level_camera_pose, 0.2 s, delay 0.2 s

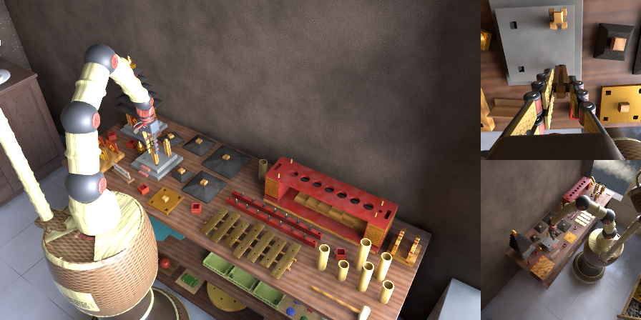R -442 1274 1497, 0 100 0, 82 0 -57, 21. Base. Camera 1422, -1 67 74, 100 2 0
R390818624500600500582500443021 B500500500

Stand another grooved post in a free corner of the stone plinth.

R390821624500600500582500443012
